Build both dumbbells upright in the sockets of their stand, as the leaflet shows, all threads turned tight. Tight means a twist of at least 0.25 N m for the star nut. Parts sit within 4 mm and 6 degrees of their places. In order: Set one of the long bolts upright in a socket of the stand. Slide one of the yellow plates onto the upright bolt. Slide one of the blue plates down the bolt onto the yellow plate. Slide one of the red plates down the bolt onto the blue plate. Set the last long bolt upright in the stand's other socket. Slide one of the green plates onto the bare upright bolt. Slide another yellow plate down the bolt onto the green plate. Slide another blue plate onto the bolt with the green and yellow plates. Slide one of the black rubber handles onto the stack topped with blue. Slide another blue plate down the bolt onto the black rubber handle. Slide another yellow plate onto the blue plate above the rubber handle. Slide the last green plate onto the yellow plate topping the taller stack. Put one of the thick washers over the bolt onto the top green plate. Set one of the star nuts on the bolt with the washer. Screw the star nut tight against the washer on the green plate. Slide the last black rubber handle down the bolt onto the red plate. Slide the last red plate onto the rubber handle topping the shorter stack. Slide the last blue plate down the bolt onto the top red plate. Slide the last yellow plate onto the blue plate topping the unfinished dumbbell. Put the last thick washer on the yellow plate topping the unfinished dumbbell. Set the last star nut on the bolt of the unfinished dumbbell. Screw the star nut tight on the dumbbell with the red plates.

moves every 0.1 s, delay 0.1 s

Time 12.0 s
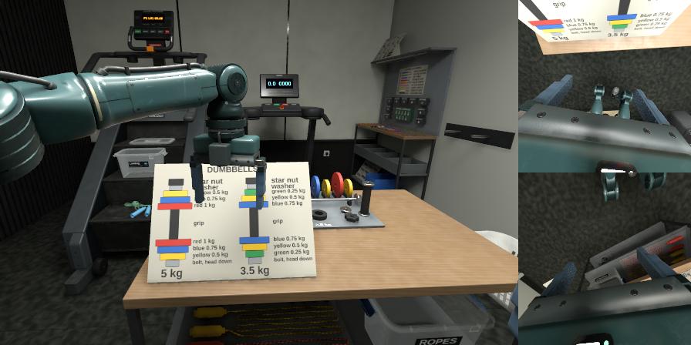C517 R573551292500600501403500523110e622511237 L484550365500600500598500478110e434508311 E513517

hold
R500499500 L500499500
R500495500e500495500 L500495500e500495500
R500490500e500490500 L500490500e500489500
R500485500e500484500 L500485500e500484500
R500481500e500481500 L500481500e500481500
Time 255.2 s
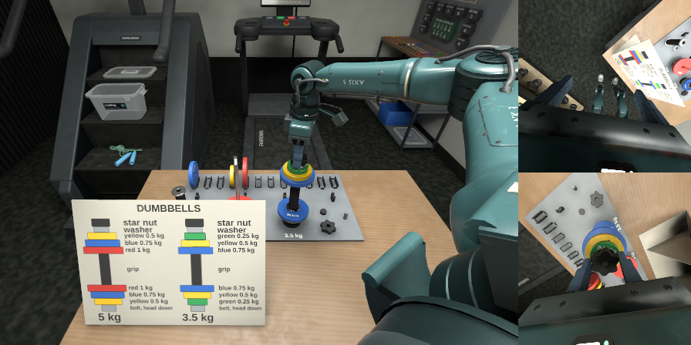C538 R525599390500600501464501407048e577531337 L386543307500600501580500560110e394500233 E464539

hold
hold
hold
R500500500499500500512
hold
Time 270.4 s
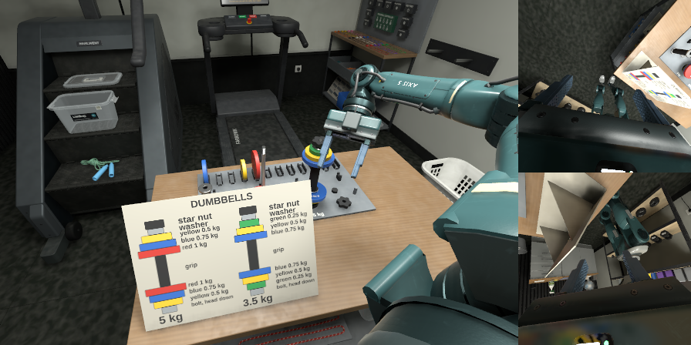C538 R541587362464567435587499451064e591539329 L386543307500600500580500560110e394500233 E464539

B517540477
B517541477
B517542477
B517542476
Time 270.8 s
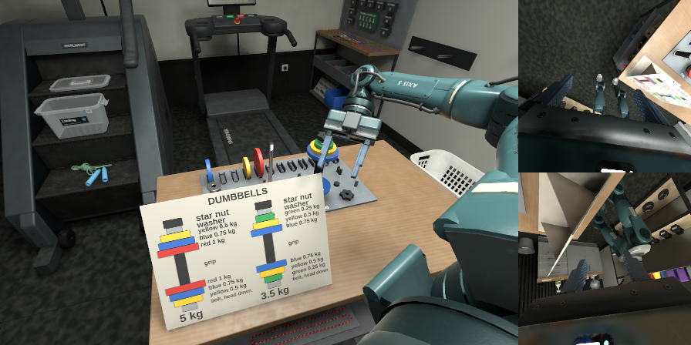C538 R541587362464567435587499451064e591539329 L386543307500600500580500560110e394500233 E464539

B518542476
B518542476
B518542476
B517541476
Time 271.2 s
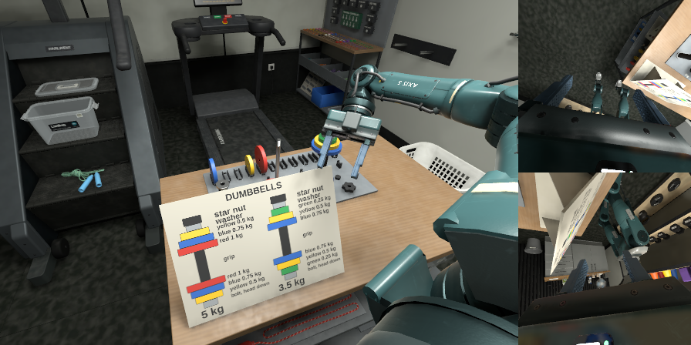C538 R541587362464567435587499451064e591539329 L386543307500600501580500560110e394500233 E464539

B517541476
B517541477
B517541477
B517540477
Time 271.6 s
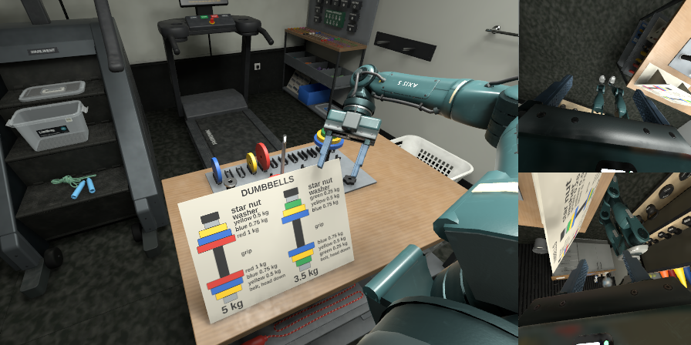C538 R541587362464567435587499451064e591539329 L386543307500600500580500560110e393500233 E464539

B516539477
B516538478
B515538479
B515537480
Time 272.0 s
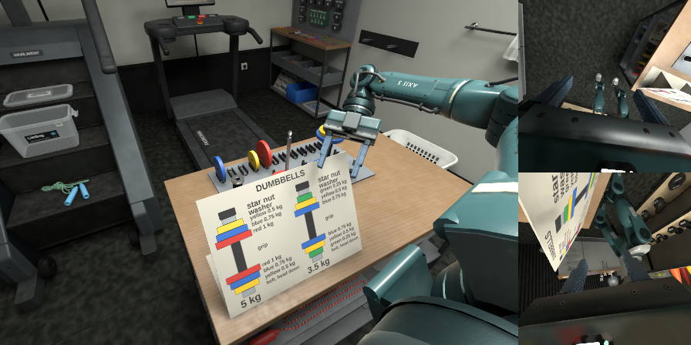C538 R541587362464567435587499451064e591539329 L386543307500600500580500560110e394500233 E464539

B514535480
B514534480
B514533481
B513531482
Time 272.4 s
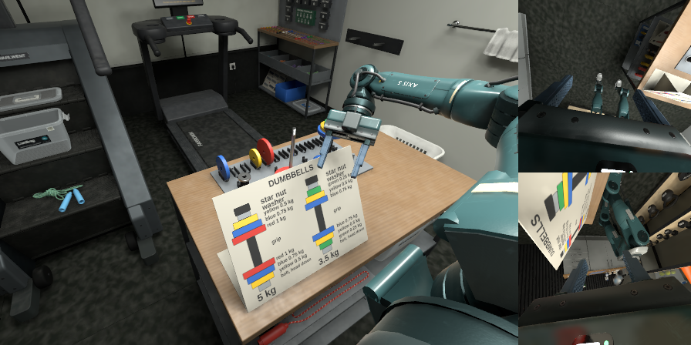C538 R541587362464567435587499451064e591539329 L386543307500600501580500560110e394500233 E464539

B512530483
B511528484
B511527485
B510525486
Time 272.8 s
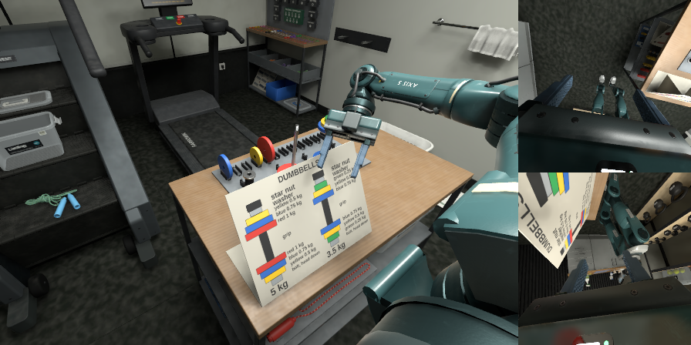C538 R541587362464567435587499451064e591539329 L386543307500600501580500560110e394500233 E464539

B510523487
B509521488
B508519489
B507518490
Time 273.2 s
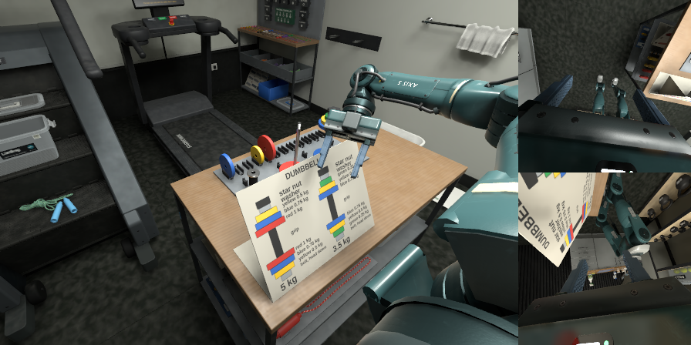C538 R541587362464567435587499451064e591539329 L386543307500600501580500560110e394500233 E464539

B506516491
B505514492
B504511494
B504509495
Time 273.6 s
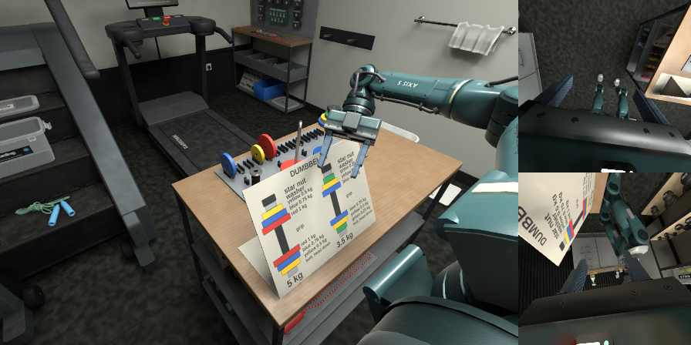C538 R541587362464567435587499451064e591539329 L386543307500600501580500560110e394500233 E464539

B503507496
B502505497
hold
B502502498
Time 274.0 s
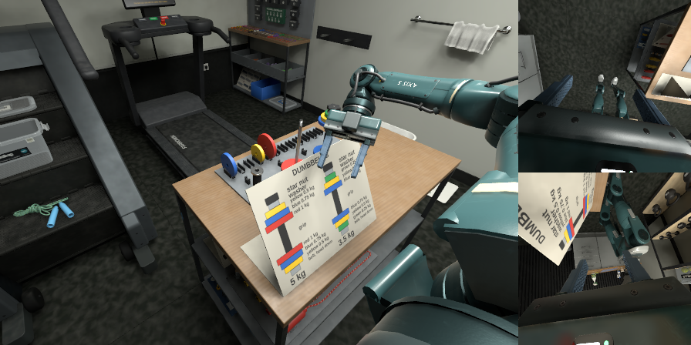C538 R541587362464567435587499451064e591539329 L386543307500600501580500560110e394500233 E464539

B505504495
B512508489
R499500500 B519512482
B526517476
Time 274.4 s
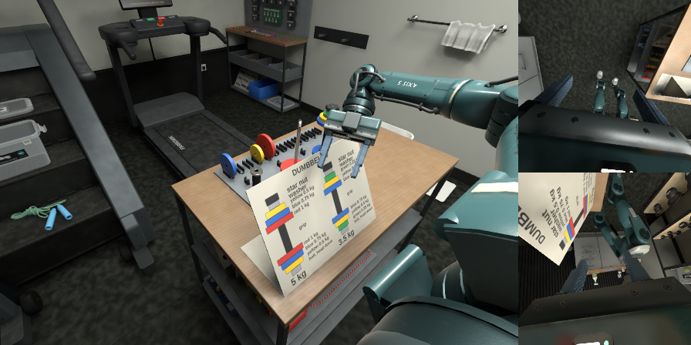C538 R541587362464567435587500451064e590539329 L386543307500600501580500560110e393500234 E464539

B532521470
B539524465
B544527460
B548530456
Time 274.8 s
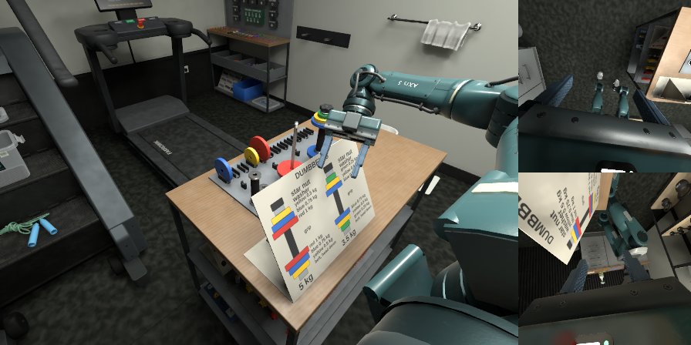C538 R541586362464567435587500451064e591539329 L386543307500600501580500560110e393500234 E464539

B552532452
B555534450
B558535447
B560536445
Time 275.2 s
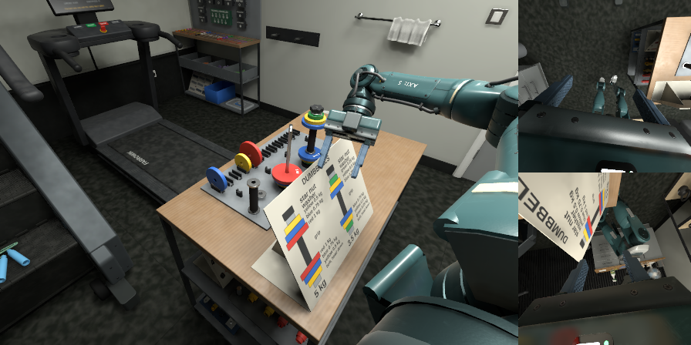C538 R541586362464567435587500451064e591539329 L386543307500600501580500560110e394500234 E464539

B561536445
B560536445
B559536446
B558535447
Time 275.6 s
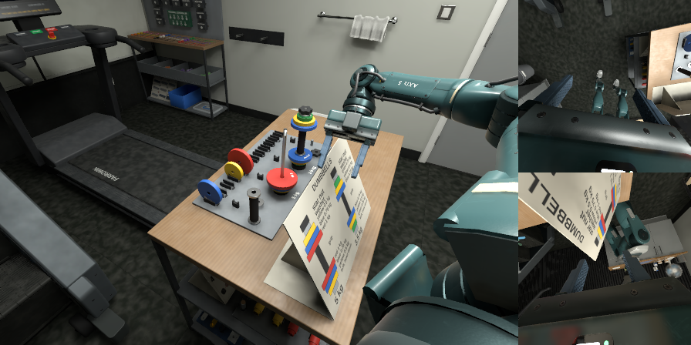C538 R541587362464567435587499451064e591539329 L386543307500600500580500560110e394500233 E464539

B555533450
B551531453
B547529457
B542526461
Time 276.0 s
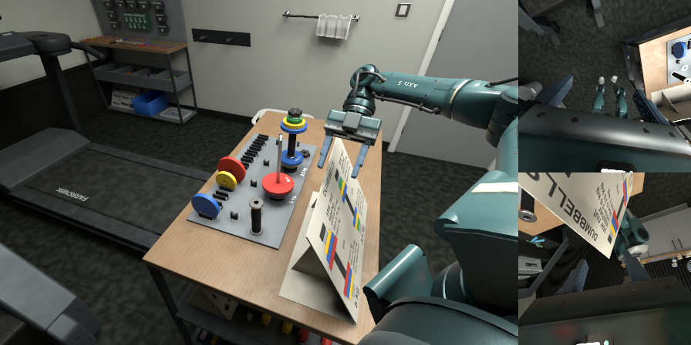C538 R541587361464567435587499451064e591539329 L386543307500600500580500560110e394500233 E464539

B537523466
B531520471
B525516477
B517511484
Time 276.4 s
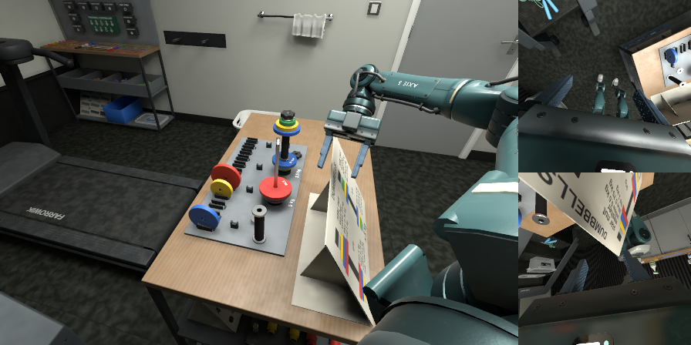C538 R541587361464567435587499451064e591539329 L386543307500600500580500560110e394500233 E464539

B510507490
hold
hold
hold
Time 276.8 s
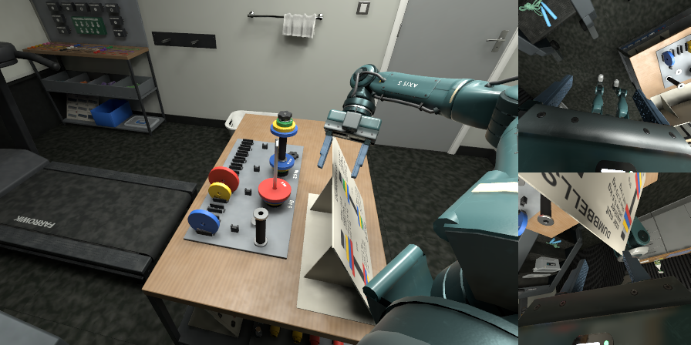C538 R541587361464567435587499451064e591539329 L386543307500600500580500560110e394500233 E464539

hold
hold
hold
B504503497
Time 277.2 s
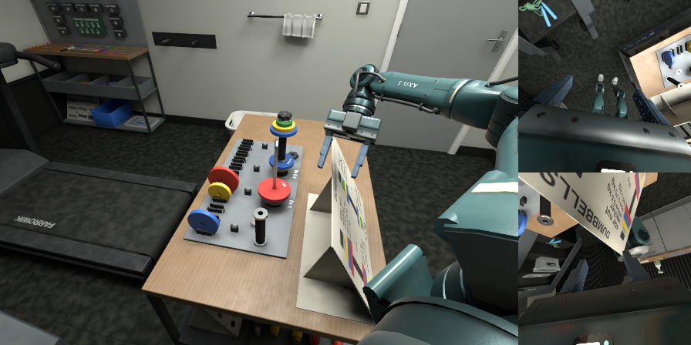C538 R541587362464567435587499451064e591539329 L386543307500600501580500560110e394500233 E464539

B511509493
B519516489
B526521485
B533526481
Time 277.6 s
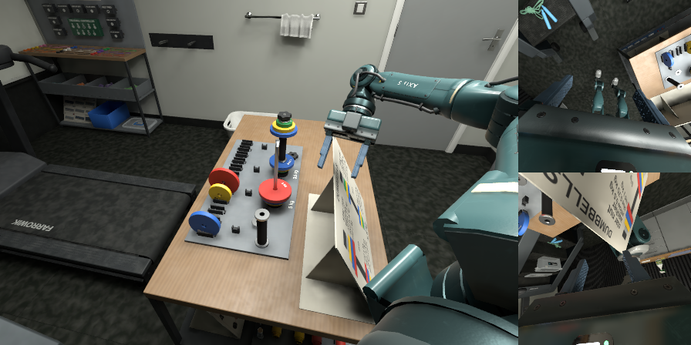C538 R541587362464567435587500451064e590539329 L386542307500600501580500560110e393500233 E464539

B538530478
B542533476
B544534474
B545535473
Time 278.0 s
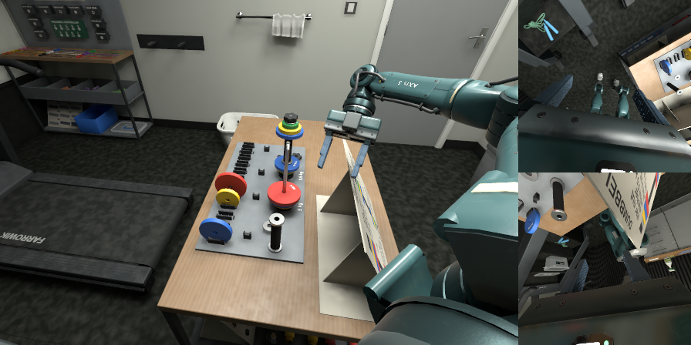C538 R541587362464567435587499451064e591539329 L386543307500600501580500560110e393500233 E464539

B545535474
B544535475
B542533476
B537529478
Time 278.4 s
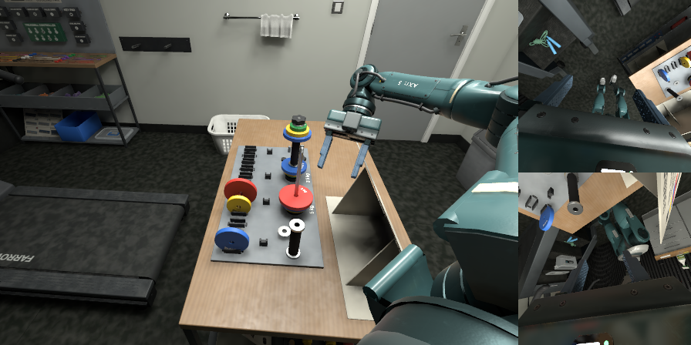C538 R541587362464567435587499451064e591539329 L386543307500600500580500560110e394500233 E464539

B532525481
B525520485
B519515489
B511509493
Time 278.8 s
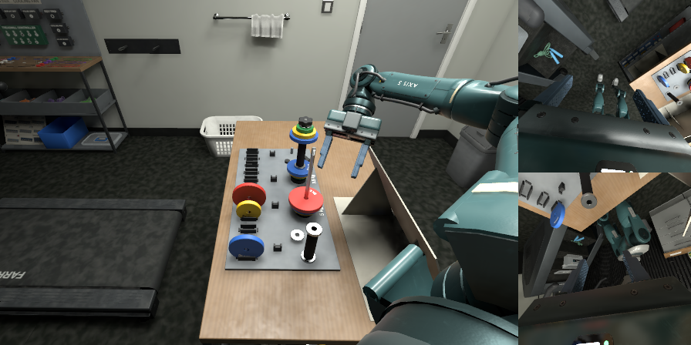C538 R541587361464567435587499451064e591539329 L386543307500600500580500560110e394500233 E464539

hold
hold
hold
hold
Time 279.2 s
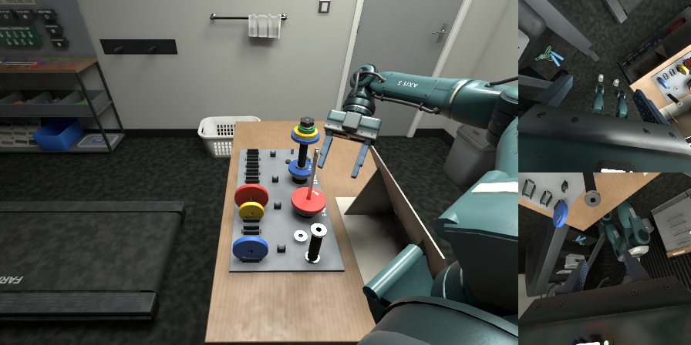C538 R541587362464567435587499451064e591539329 L386543307500600500580500560110e394500233 E464539

hold
hold
hold
R500507500
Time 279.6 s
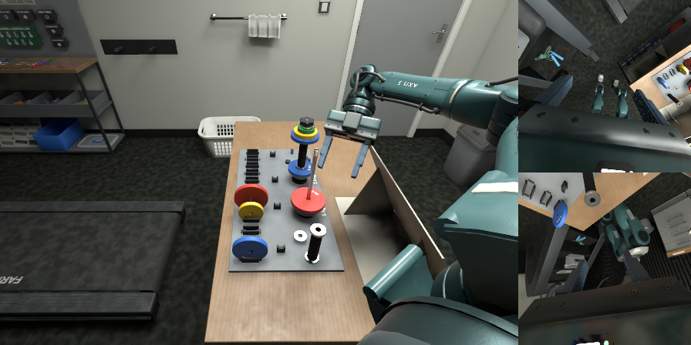C538 R541587362464567435587499451064e591539329 L386543307500600501580500560110e394500233 E464539

R500516501
R500529502
R500538502
R500545502
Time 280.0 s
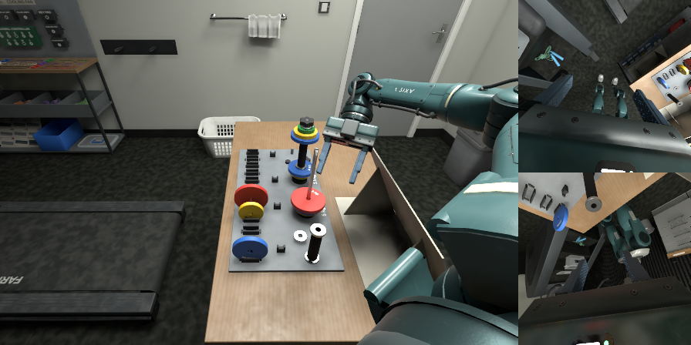C538 R541593362464567435587499451064e590540330 L386543307500600501580500560110e394500233 E464539

R500549503500501501500
R500551503
R501550502
R500547502
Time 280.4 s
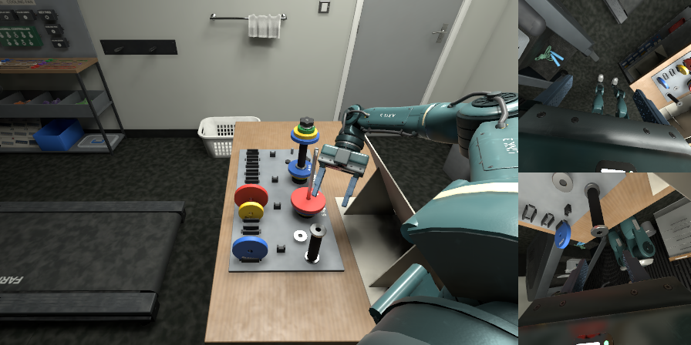C538 R541613363463566435587500451064e584546334 L386543307500600501580500560110e394500233 E464539

R500542502
R500533502
R500522502501501500500
R500511501
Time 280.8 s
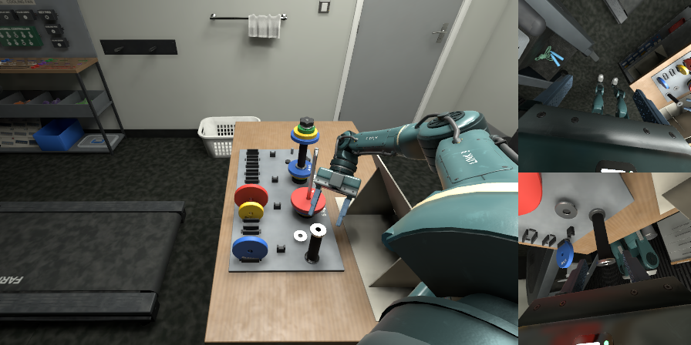C538 R541631364463566435587500451064e575555337 L386543307500600501580500560110e394500233 E464539

hold
hold
hold
R497504496500500500488
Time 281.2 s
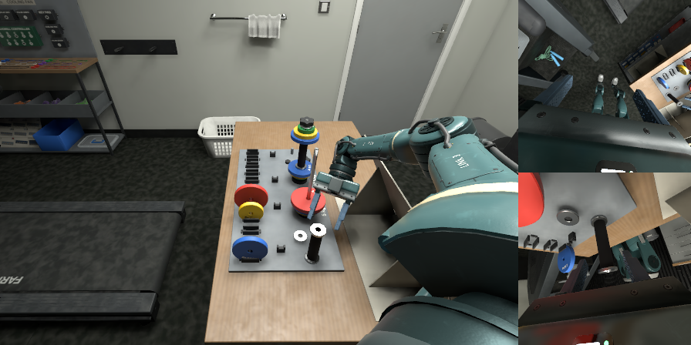C538 R540633364462566436586501450064e574556337 L386543307500600501580500560110e394500233 E464539

R495508492e500499501
R492513488
R490515486
R491516485
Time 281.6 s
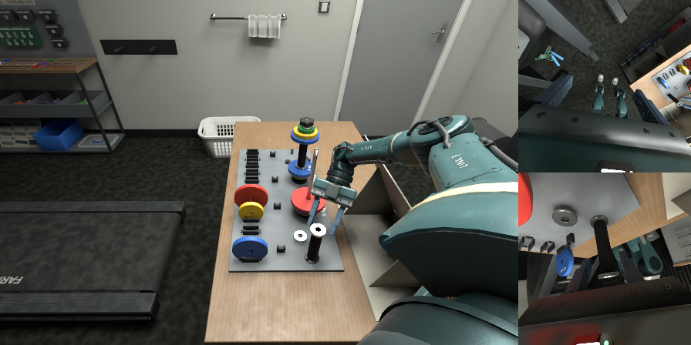C538 R538637360462566435587501450052e574556337 L386543307500600501580500560110e394500233 E464539

R492514486
R493512488
R494510490
R497506494
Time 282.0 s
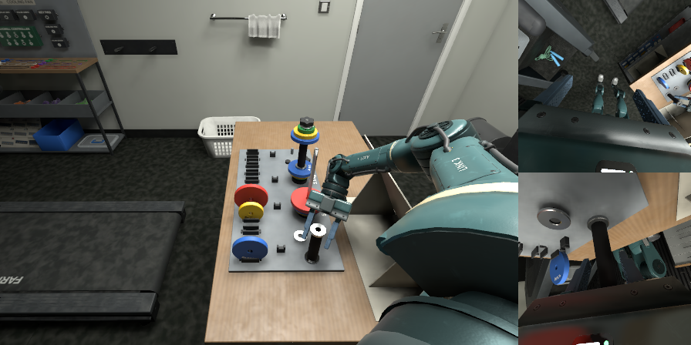C538 R535643355462566435586500450052e575557337 L386543307500600501580500560110e394500233 E464539

hold
hold
hold
R500500501501499500460
R500500501501499500460
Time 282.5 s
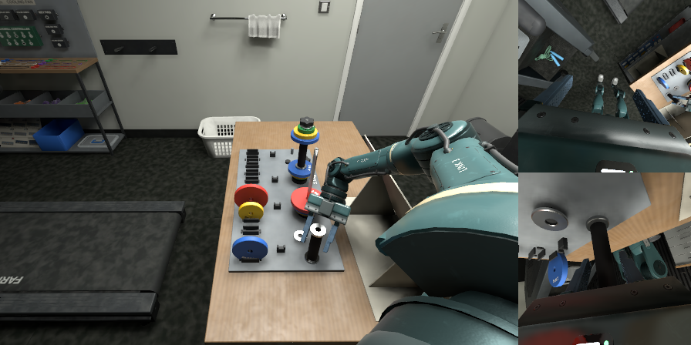C538 R534644354462566435586501450052e575558336 L386543307500600501580500560110e394500233 E464539

R500500500500500500460
R500500500500500500463
hold
R500500500500500500500
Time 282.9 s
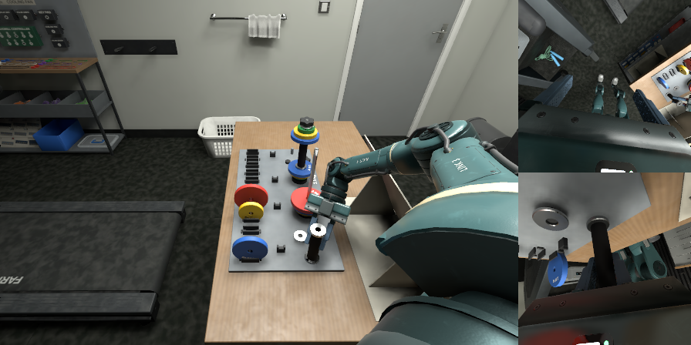C538 R534644354462567436587501450029e575558337 L386543307500600501580500560110e394500233 E464539

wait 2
R500499500
R500492500
R500482500
R501471500501499500500
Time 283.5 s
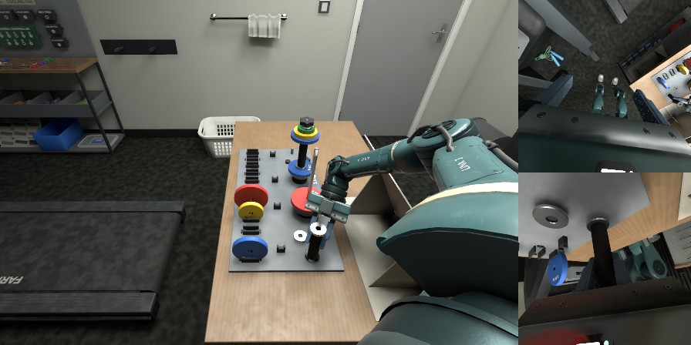C538 R534642354463567436587501450028e576557336 L386543307500600500580500560110e394500233 E464539

R503464501502496499500
R509461502506488497500
R515461504510480496500
R519463506513475496500
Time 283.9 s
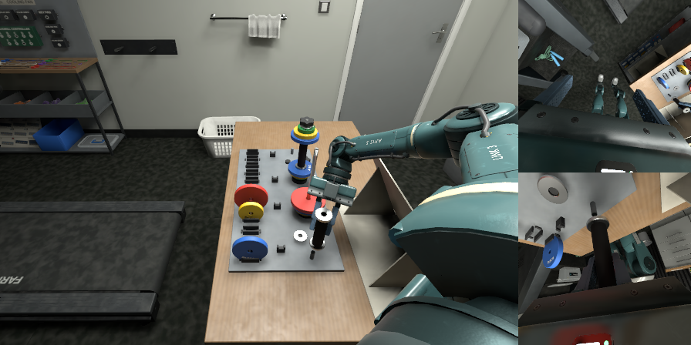C538 R537627354472572437592501461028e583549334 L386543307500600501580500560110e394500233 E464539

R519465507514473495500
R518467509514472494500
R516468511514471494500
R514469513514471495500
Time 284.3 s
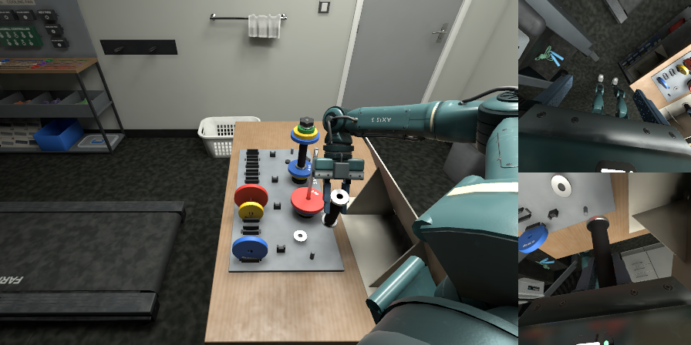C538 R545613358501586449600498499028e589542331 L386543307500600501580500560110e394500233 E464539

R513469514514472495500
R510468516514472495500
R508468518513472495500e503491496
R505467521513471496500e502491498
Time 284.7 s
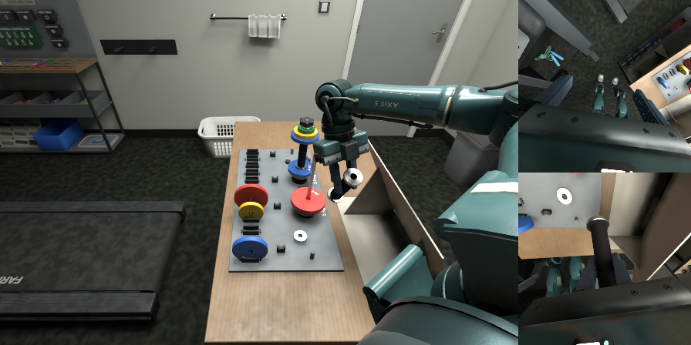C538 R550600364524593473592487537028e592539328 L386543307500600501580500560110e394500233 E464539

R502467524512471496500
R498467527511471495500
R494467530510470494500
R489468534508470494500
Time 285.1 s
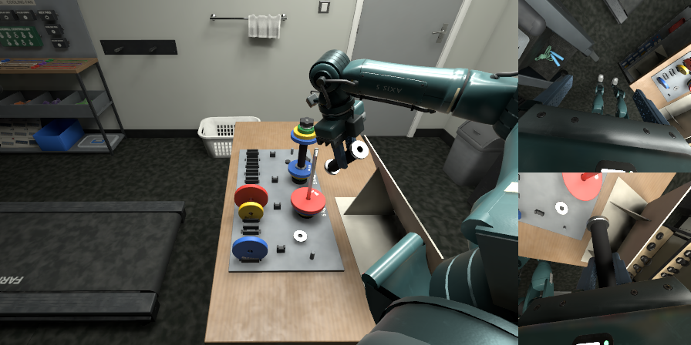C538 R550586374536593503568472568028e592536328 L386543307500600501580500560110e393500233 E464539

R485471537504470493500
R482477537500470490500
R482483535496471487500e471484516
R485490529493473485500
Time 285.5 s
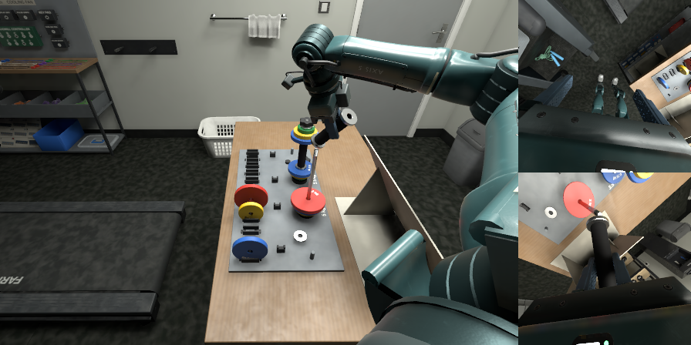C538 R544575389541588523529463588028e585532333 L386543307500600501580500560110e394500233 E464539

R488494524491474484500
R492500518490475482500
R495503514490476481500
R499505510490477481500
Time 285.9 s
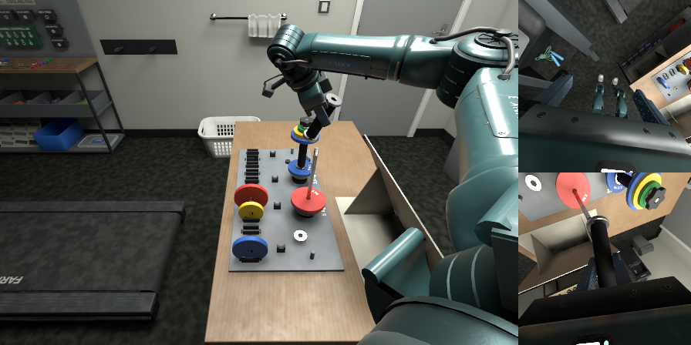C538 R540573398552580529487474596028e573527338 L386542307500600501580500560110e394500233 E464539

R502505507490478481500
R503505505491480483500
R503504503493484486500
R502502501496491492500
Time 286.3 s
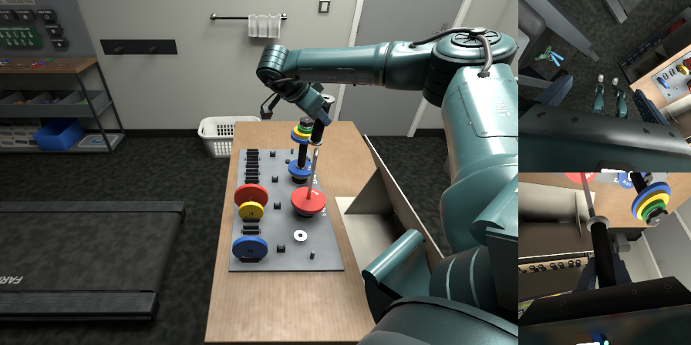C538 R540575401562570536454494589028e568527340 L386543307500600501580500560110e394500233 E464539

hold
hold
R500500500
R500502499500500500500
R500504499
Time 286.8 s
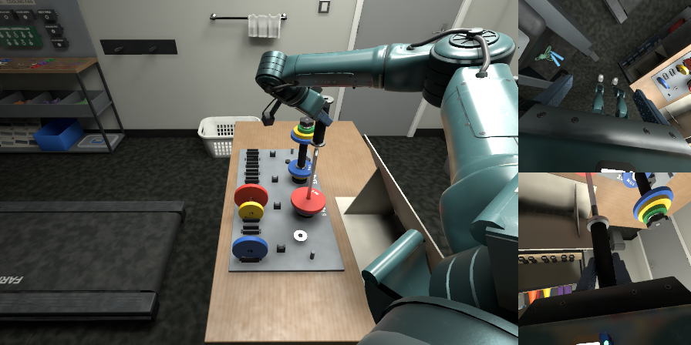C538 R540576402563568538450498586028e568527340 L386543307500600501580500560110e394500233 E464539

R500506499
R500506500
R499506500
R499505500
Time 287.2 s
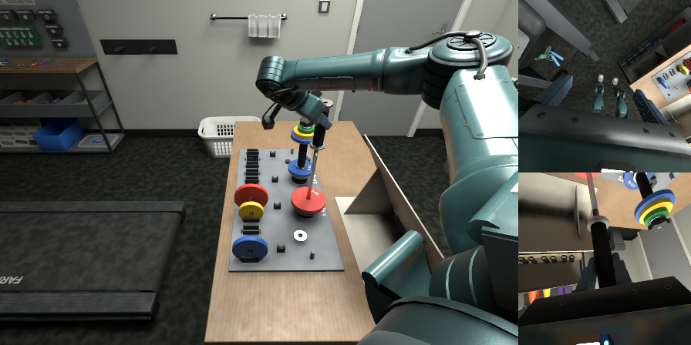C538 R541578401563567538450498586028e568528340 L386543307500600501580500560110e394500233 E464539

R500505500
R500505500
R500505500
R500505500
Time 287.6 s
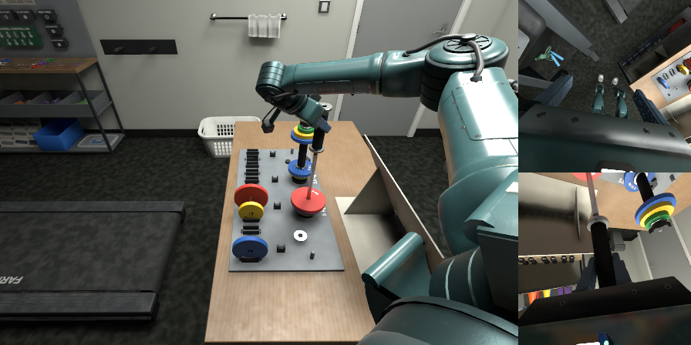C538 R540581401563568538450498586028e568529341 L386543307500600501580500560110e394500233 E464539

hold
hold
hold
R500508499
